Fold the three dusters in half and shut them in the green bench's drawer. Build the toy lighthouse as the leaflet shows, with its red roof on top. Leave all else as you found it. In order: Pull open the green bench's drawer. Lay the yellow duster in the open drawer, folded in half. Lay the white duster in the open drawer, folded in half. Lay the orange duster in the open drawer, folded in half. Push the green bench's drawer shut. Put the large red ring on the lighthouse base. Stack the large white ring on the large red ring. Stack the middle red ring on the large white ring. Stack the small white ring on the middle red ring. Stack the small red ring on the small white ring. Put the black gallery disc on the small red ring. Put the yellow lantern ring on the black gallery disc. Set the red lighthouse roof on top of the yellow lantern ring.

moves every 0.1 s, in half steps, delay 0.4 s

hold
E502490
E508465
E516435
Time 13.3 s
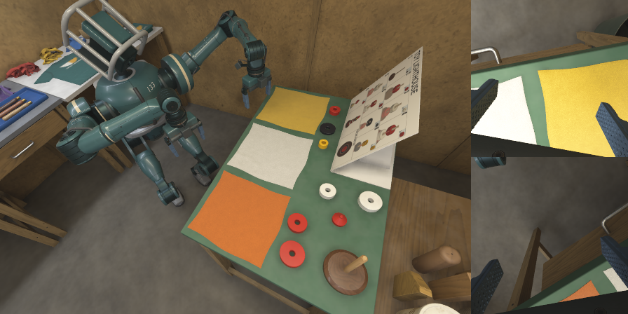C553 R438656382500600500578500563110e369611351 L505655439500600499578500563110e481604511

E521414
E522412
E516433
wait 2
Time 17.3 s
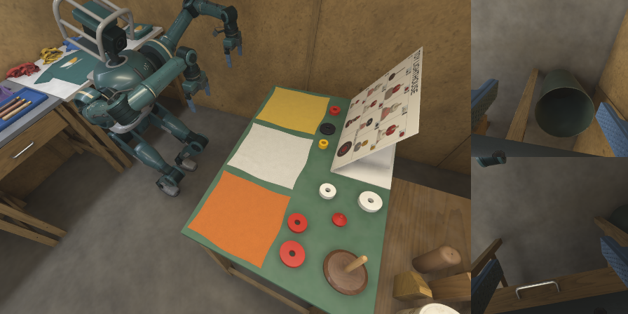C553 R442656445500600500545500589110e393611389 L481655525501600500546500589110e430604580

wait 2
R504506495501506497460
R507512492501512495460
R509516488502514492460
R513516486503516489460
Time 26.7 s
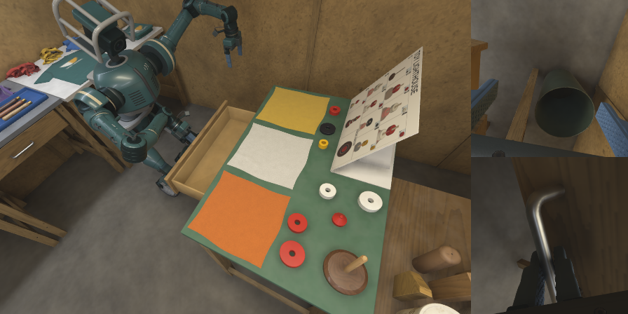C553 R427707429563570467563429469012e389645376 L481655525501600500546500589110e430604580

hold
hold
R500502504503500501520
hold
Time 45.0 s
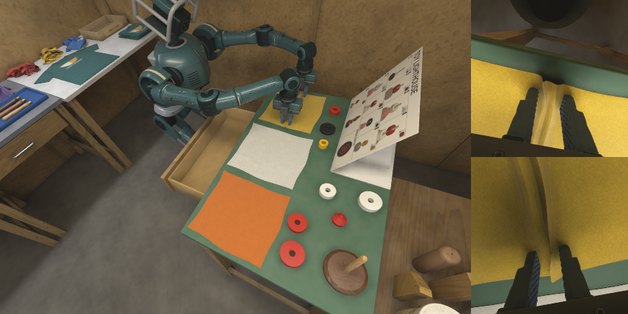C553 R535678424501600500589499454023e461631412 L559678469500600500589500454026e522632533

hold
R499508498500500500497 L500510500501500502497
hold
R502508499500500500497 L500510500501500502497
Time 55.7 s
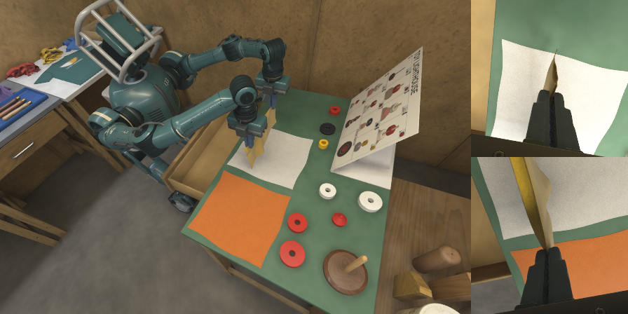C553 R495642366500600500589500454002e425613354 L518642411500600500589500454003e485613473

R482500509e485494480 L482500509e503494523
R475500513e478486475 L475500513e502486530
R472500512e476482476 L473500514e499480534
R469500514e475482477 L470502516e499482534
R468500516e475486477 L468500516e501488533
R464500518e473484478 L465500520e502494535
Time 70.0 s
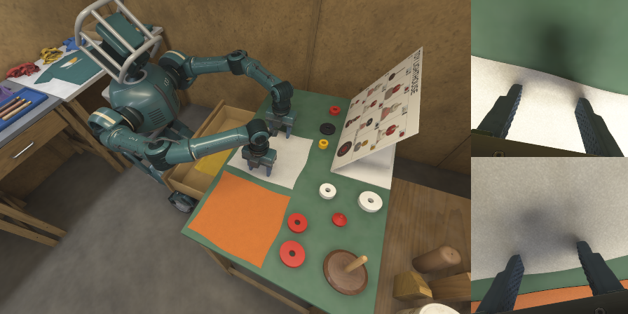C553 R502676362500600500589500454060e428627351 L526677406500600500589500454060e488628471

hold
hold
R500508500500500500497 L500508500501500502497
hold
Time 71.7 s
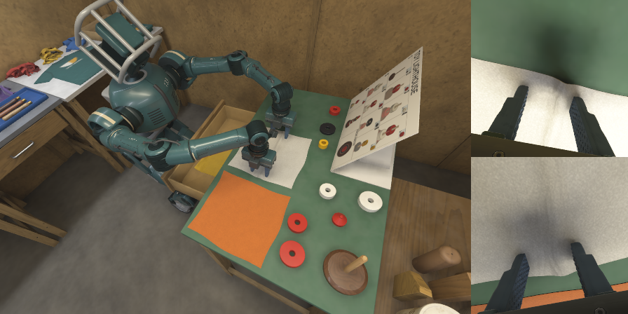C553 R502678362500600500589500454048e428628351 L526678406500600500589500454048e489629471

hold
R500508500500500500497 L500508500500500500497
hold
R502508499500500500497 L500508500501500502497
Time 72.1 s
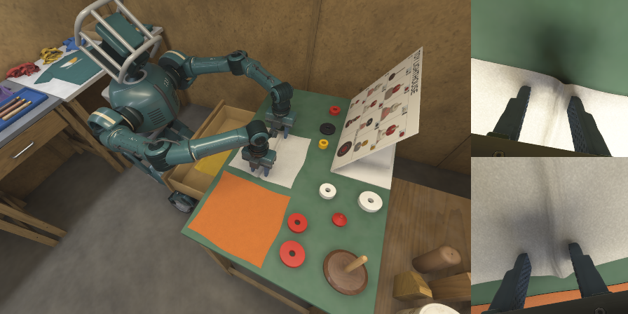C553 R502678362500600500589500454044e428628351 L526678406500600500589500454042e489629471

hold
R502508499500498500497 L500510500501500502497
hold
R501508497500500500497 L500508500500500500497
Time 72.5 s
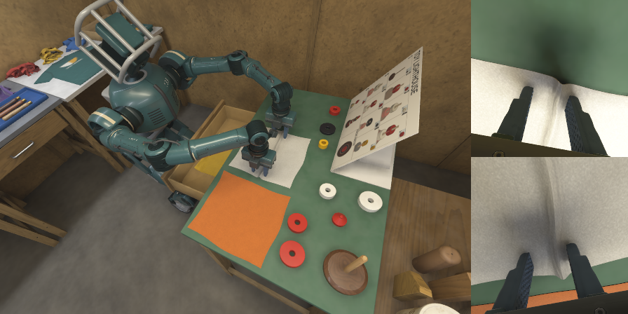C553 R502678362500600500589500454039e428628351 L526678406501600500589499454037e489629471

hold
R502508499500500500497 L500510500501500502497
hold
R502508499500500500497 L500508500501502502497
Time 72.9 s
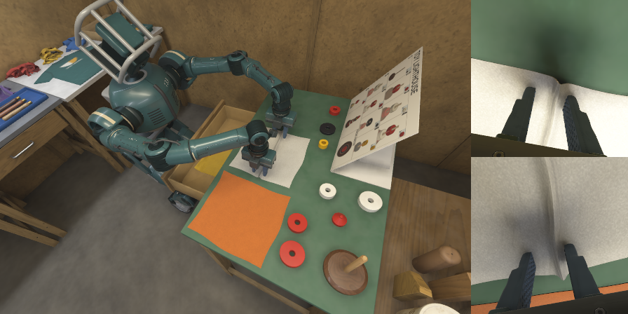C553 R502678362500600500589500455034e428628351 L526678406500600500589500454032e489629471

hold
R501508497500500500497 L498510501500500500497
hold
R502508499500500500497 L500508500503500501497
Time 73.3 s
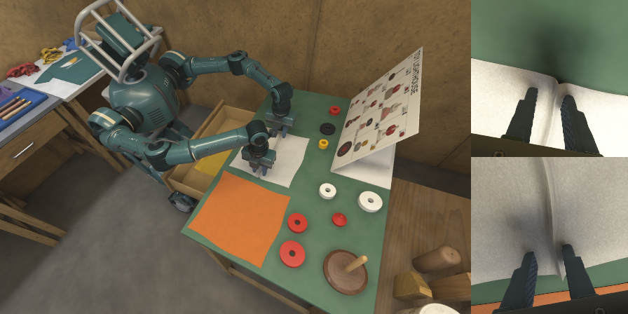C553 R502678362500600500589500454029e428628351 L526678406500600500589500455027e489629471

hold
R502508499500500500497 L500510500501500502497
hold
R501508497500500500497 L500508500501500502497
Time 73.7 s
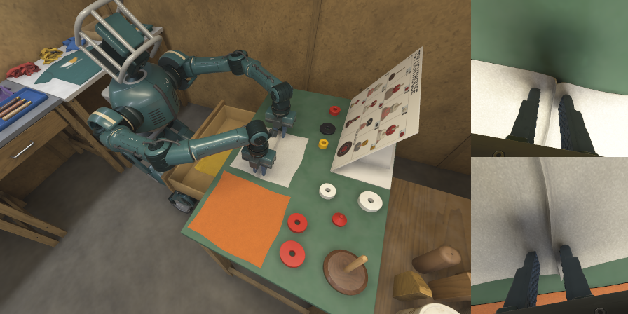C553 R502678362500600500589500454024e428628351 L526678406501600499589499454022e489629471

hold
R501508497500500500497 L500510500500500500497
hold
L500508500501500502497
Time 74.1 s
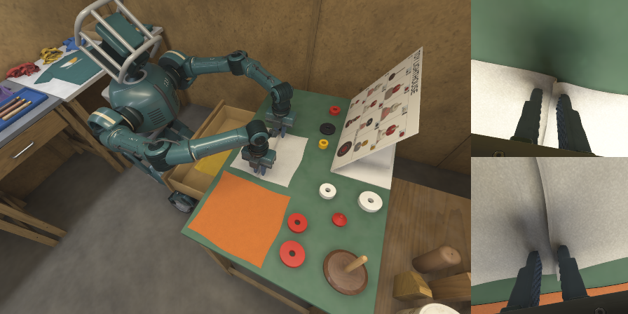C553 R502678362500600500589500454020e428628351 L526678406500600500589500454017e489629471

hold
L500510500501500502497
hold
hold
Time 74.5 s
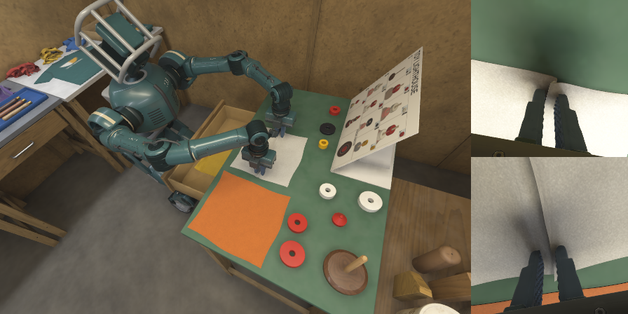C553 R502678362500600500589500454015e428628351 L526678406501600499589499454012e489629471

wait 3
L498502501
L498494501
L498494501500500500497
hold
R502508499500500500497
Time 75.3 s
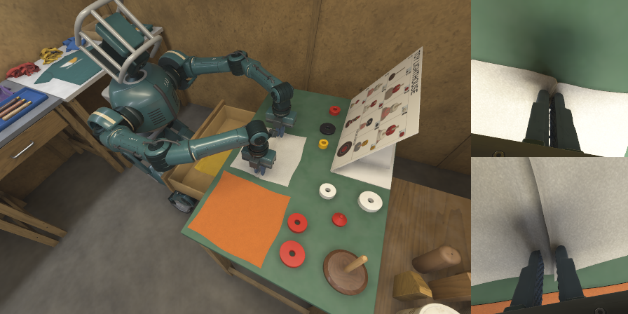C553 R502678362500600500589500454015e428628351 L526678406500600500589499454004e489629471

R502508499500500500509 L502500499500500500509
R500508500501500502497
hold
R500508500500500500500
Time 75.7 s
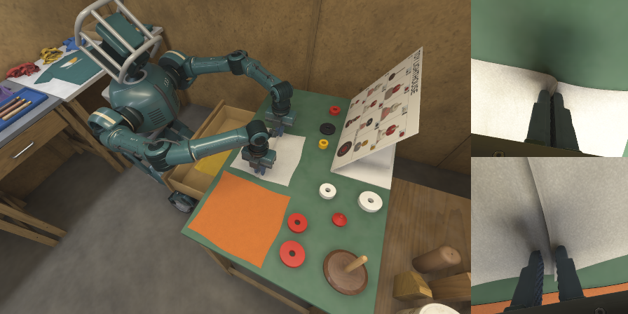C553 R502678362500600500589500454015e428627351 L526677406500600500589500454002e489628471

hold
hold
L495500503501500502530
L489500505
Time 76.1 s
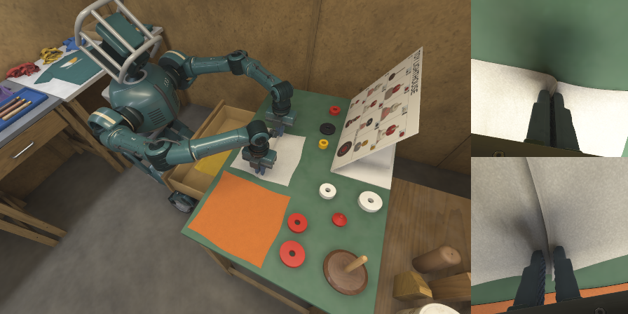C553 R502678362500600500589500454011e428628351 L526677406500600500589500454003e489628471

L488500506
L488500506
L491502505
L496506502e500492504
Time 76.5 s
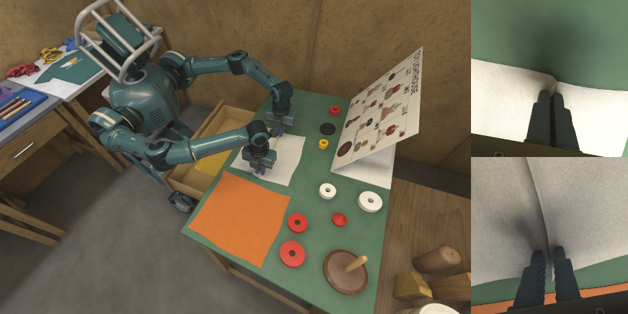C553 R502678362500600500589500454011e428627351 L526677407500600500589500454006e489628471

L500510500e499496503
L502510499
L500510500
L500510500
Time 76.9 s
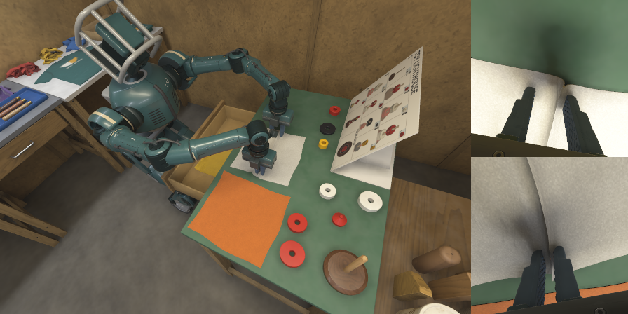C553 R502678362500600500589500454011e428628351 L523677408500600500589500454033e490628474

hold
hold
R500508500501500502497 L500510500500500500497
hold
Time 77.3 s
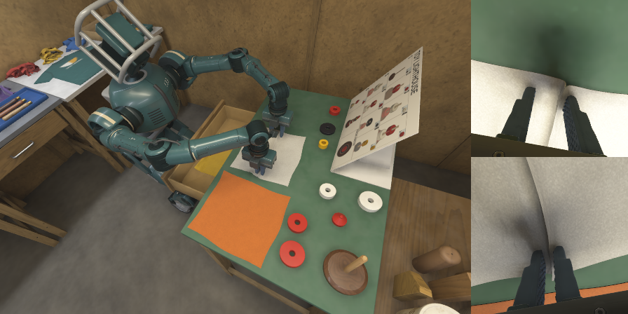C553 R502678362500600500589500454011e428628351 L523678408500600500589500454033e490628475

R498508501501500502497 L500510500501500502497
hold
L500510500501502502497
hold
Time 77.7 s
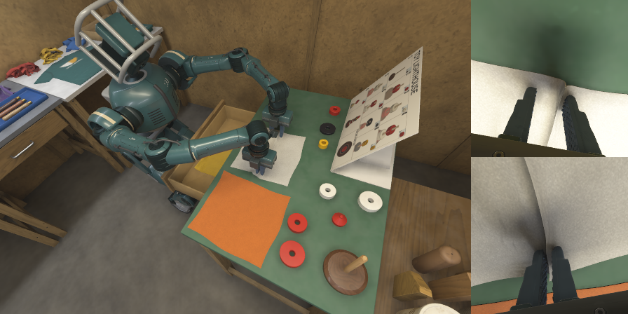C553 R502678362500600500589500454008e428628351 L523678408501600499589499454030e490628475

L500510500501500502497
hold
L500510500501500502497
hold
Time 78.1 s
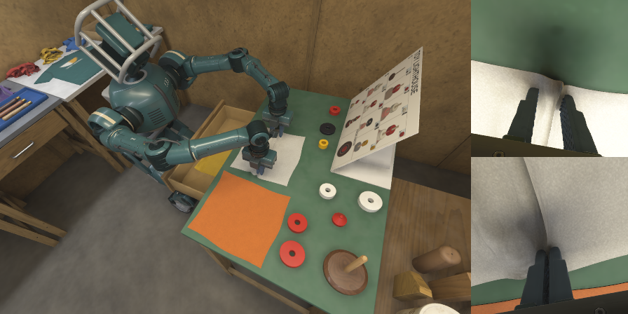C553 R502678362500600500589500454003e428628351 L523678408500600500589500454025e490628475

L498510501500500500497
hold
L498510501501500502497
hold
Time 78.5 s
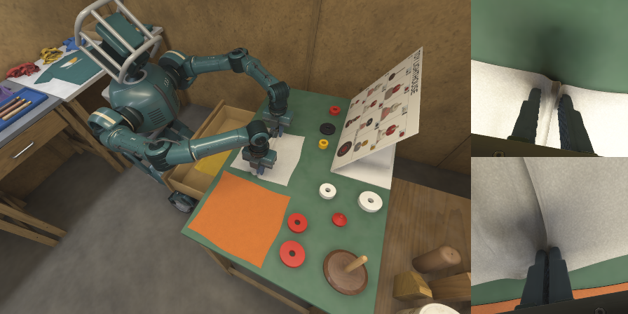C553 R502678362500600500589500454003e428628351 L523678408500600500589500454021e489628474

L500510500501500502497
hold
L500510500501500502497
hold
